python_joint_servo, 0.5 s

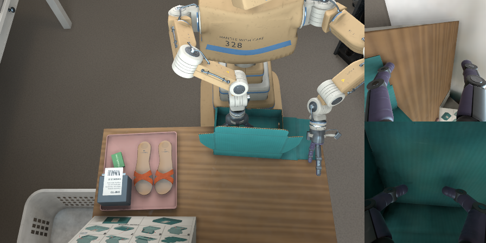R joints 117 -3 -118 91 -62 6 95, 451 -60 765, 26 0 -97, 1 100 0, 58, tips 0 -38 137, 0 37 137. L joints 109 34 -119 104 -41 -39 -34, 598 232 807, 78 -5 -62, 62 -3 78, 125, tips 0 75 146, 0 -66 149. Torso joints 332. Base. Camera 1022 -125 2155, -42 -11 -90, -2 99 -11
right.servo_j([2.046, -0.060, -2.057, 1.587, -1.078, 0.113, 1.651])
right.gripper.move(0.058)
right.move_thumb(0.000, -0.038, 0.137)
right.move_index(0.000, 0.037, 0.137)
left.servo_j([1.905, 0.601, -2.072, 1.811, -0.715, -0.682, -0.587])
left.gripper.move(0.125)
left.move_thumb(0.000, 0.075, 0.146)
left.move_index(0.000, -0.066, 0.149)
torso.move(0.332)
base.move(0.000, 0.000, 0.000)

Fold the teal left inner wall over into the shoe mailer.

right.servo_j([2.039, -0.058, -2.060, 1.590, -1.075, 0.105, 1.652])
left.servo_j([1.928, 0.573, -2.037, 1.797, -0.882, -0.573, -0.464])
left.gripper.move(0.126)
left.move_thumb(0.000, 0.076, 0.146)
left.move_index(0.000, -0.085, 0.141)
